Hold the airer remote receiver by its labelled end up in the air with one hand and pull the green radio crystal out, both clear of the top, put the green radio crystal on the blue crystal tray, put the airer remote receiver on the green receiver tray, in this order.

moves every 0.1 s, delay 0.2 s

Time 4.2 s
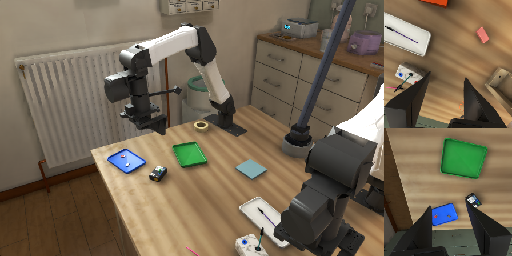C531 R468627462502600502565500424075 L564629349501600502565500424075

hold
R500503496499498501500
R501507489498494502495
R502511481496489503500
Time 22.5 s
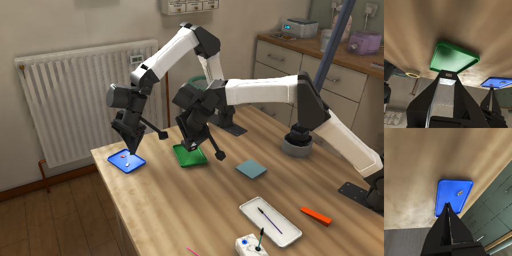C531 R446647456461591490468476409003 L495639462466576555411494454034

hold
R500503501
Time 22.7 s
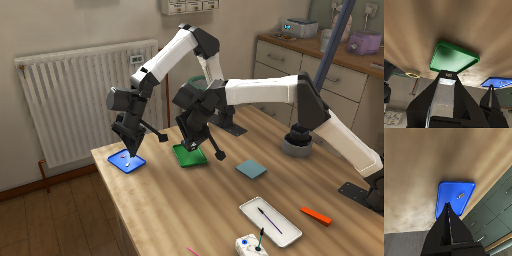C531 R446649456461591489468476408003 L495639462466576555411494454034

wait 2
R501505500
R501506501
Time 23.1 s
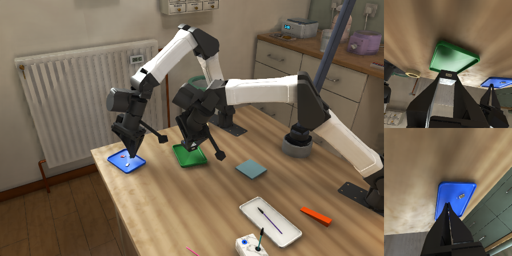C531 R446650456460591489468475409003 L495639462466576555411494454034

hold
R501504500500500500511
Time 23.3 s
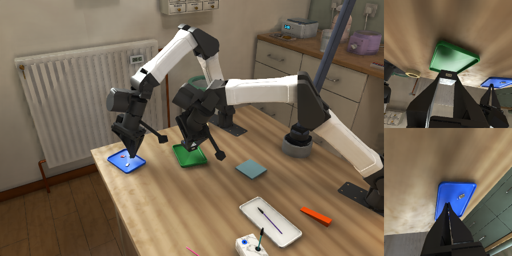C531 R446650456460591489468475409003 L495639462466576555411494454034

hold
R501503502500500499500
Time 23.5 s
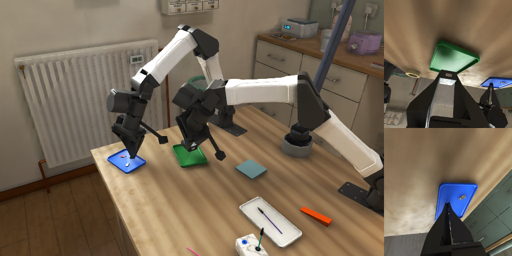C531 R446650456460591489468475409003 L495639462466576555411494454034

R500502501
R501501500
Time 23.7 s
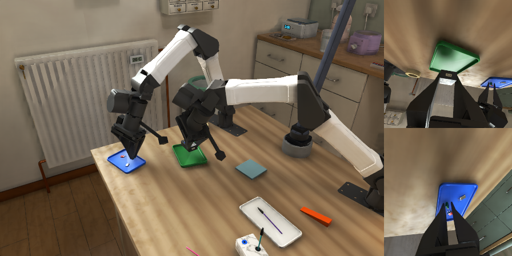C531 R446651456460591489468475409014 L495639462466576555411494454034

R502493501
R503484502
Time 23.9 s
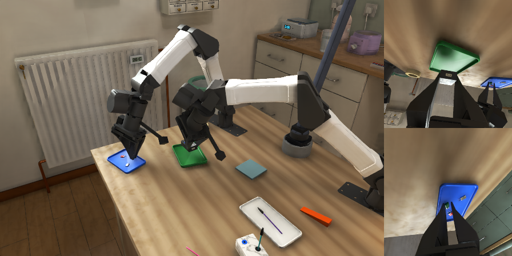C531 R446651456461591489468475409014 L495639462466576555411494454034

R503473502
R501464501499500501505
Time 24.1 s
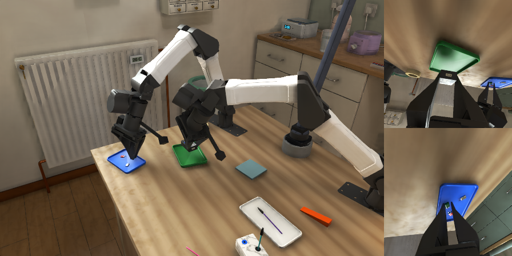C531 R447650456461591489468476408014 L495639462466576555411494454034

R497459502499500501500
R492459504500500501512 L500502502
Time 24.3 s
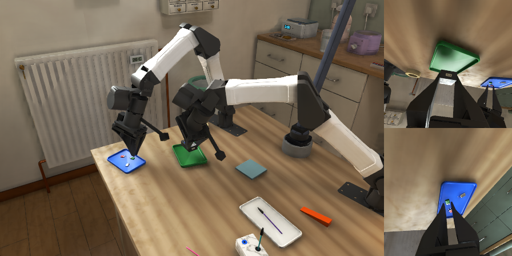C531 R448646456462592490468476408014 L495639462466576555411494454034

R487464503500500500500 L499509503500501501500
R483470503499500500516 L498517503
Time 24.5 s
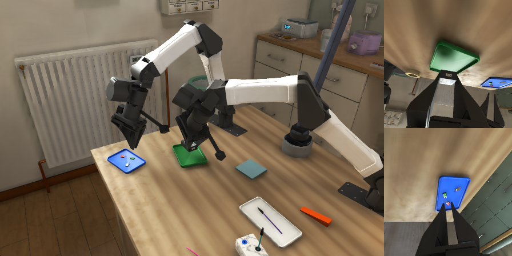C531 R447639457461591489468476409014 L495639462466576555411494454034

R484479503 L498519503500501501500
R489487503 L498519502
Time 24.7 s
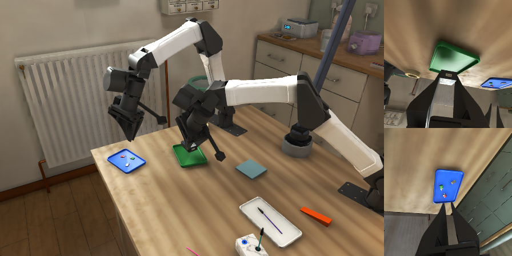C531 R444630457461591489468475409023 L495642463466576555411494455034

R494494502 L499516501500501501500
L500513501
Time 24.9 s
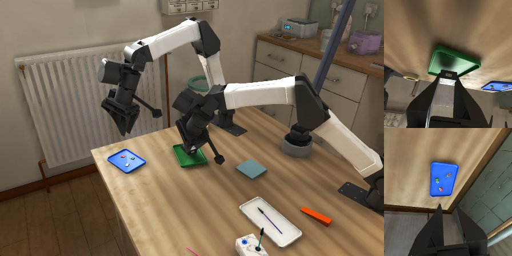C531 R441627458460591489468475409030 L495644463466576556411494455034

L501509502
L503507502
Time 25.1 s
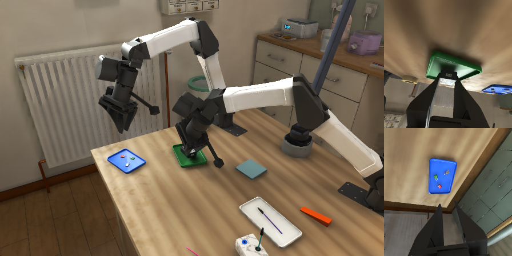C531 R440625458461591489468475409030 L494647463466576556411493455034

hold
hold
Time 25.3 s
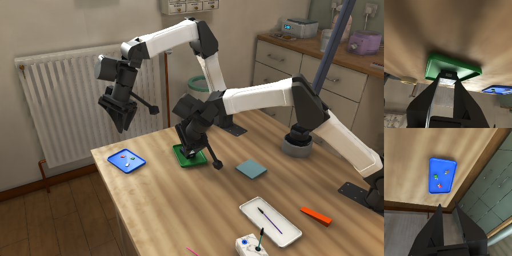C531 R440625458461591489468475409030 L494648464465575556411492455034

L504508499499500498518
hold
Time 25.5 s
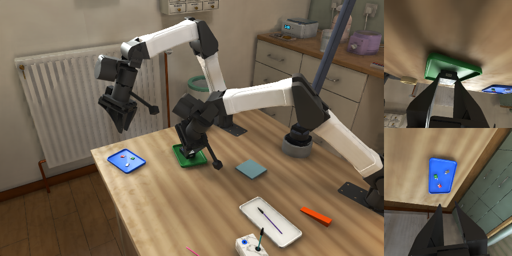C531 R440625458461591489468475409030 L494647464465575556411492455034

hold
hold
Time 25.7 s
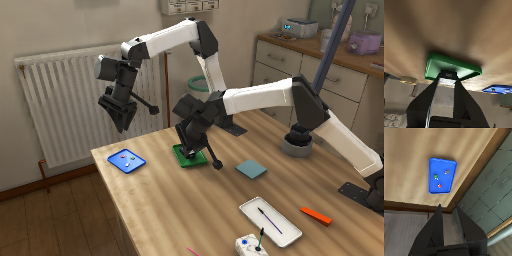C531 R440625458461591489468475409030 L494648464465575556411492455045

L503500498
L504491496
L506478496
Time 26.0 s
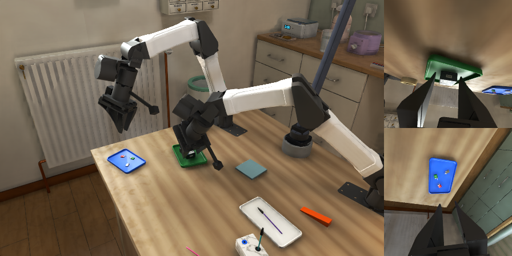C531 R440625458461591489468475409030 L494648464465575556411492455052

L505463493
L504455491
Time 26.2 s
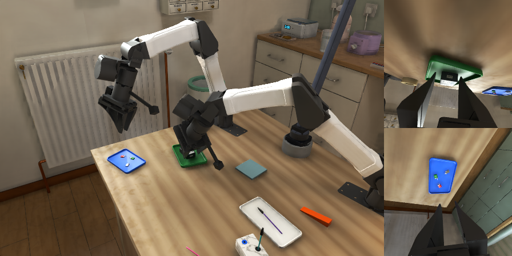C531 R440625458461591489468475409030 L495647462466576556411493455052

L503454490
L504462492
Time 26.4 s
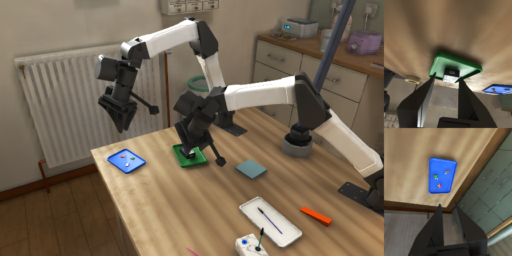C531 R440625458461591489468475409030 L496643462467577555411494455052

L504471494
L503482496
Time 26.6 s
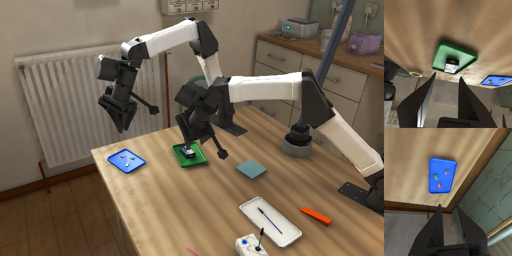C531 R440625458461591489468475409030 L497634460467576556411493455052

hold
hold
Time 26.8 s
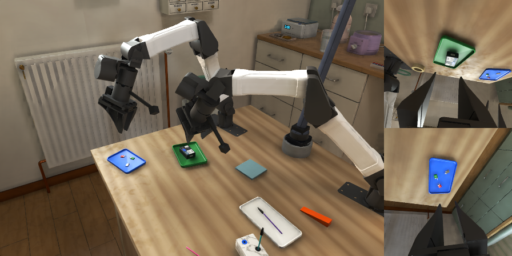C531 R440625458461591489468475409030 L498629458466576556411493455052

L500496500
hold
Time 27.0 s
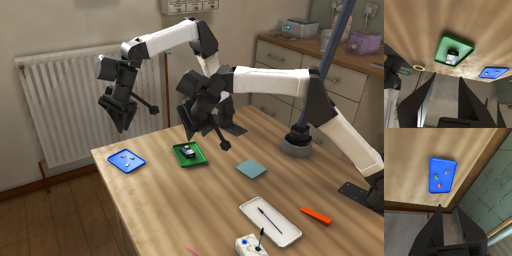C531 R440625458461591489468475409030 L498627458466576555411493455052

hold
hold
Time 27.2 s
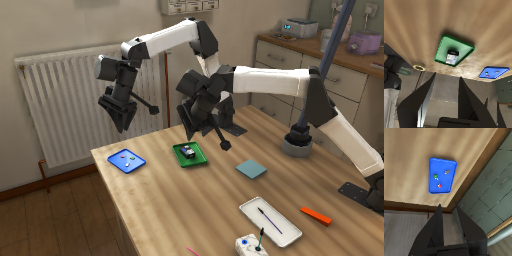C531 R440625458461591489468475409030 L498627458466576556411493455052

hold
hold
